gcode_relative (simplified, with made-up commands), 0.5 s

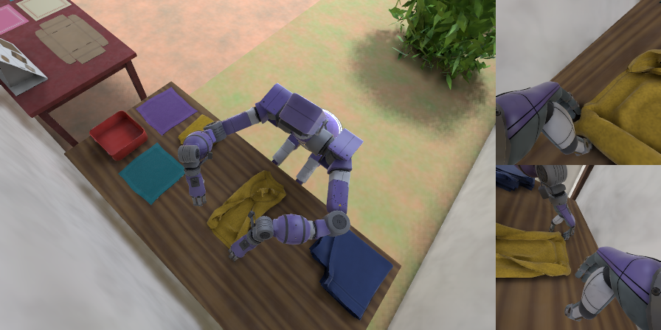R 631 -151 123, 0 0 -100, 58 82 0, 52, tips 15 13 124, 21 80 125, 4 80 125, -13 81 122. L 673 120 14, 0 0 -100, -98 20 0, 48, tips 15 -14 124, 21 -77 125, 4 -76 125, -13 -76 122. Base. Camera 817 210 1196, -36 -26 -89, -67 74 6

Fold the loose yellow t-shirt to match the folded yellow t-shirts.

T1 G91 G1 X0.0 Y0.0 Z0.0 A0.0 B0.0 C0.0 S52.3
T2 G91 G1 X0.5 Y0.5 Z-0.9 A0.0 B0.0 C0.0 S26.1
T2 M100 (thumb) -0.3 -2.5 0.2
T2 M100 (index) -0.1 5.4 0.2
T2 M100 (middle) 0.1 6.5 0.0
T2 M100 (ring) 0.0 10.0 0.0
